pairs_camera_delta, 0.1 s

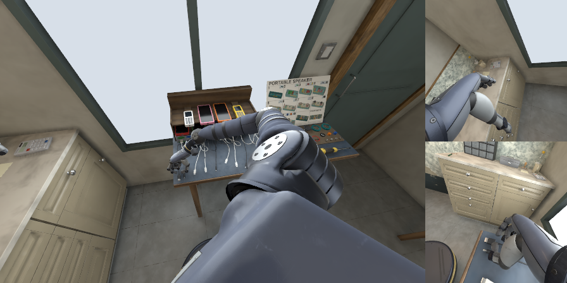R -168 162 734, -1 91 42, -100 3 -8, 7, tips 18 31 106, 18 63 108, 7 43 74, -10 40 66, -22 39 59. L -479 -10 319, 0 65 76, 79 46 -39, 96, tips 15 12 123, 21 -106 124, 4 -106 125, -13 -107 122, -28 -104 102. Base. Head -53 50. Camera 691, 0 -65 -76

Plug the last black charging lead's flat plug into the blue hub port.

R: position x=+1 y=+5 z=+3 rotation rx=+0.0 ry=-1.5 rz=-1.8 grip=+1 index index_x=+0 index_y=+0 index_z=+0 middle middle_x=+0 middle_y=+0 middle_z=+0 ring ring_x=+0 ring_y=+0 ring_z=+0 little little_x=+1 little_y=+0 little_z=+0 | L: position x=+0 y=+0 z=+0 | base forward=+0 left=+0 turn_left=+0.0
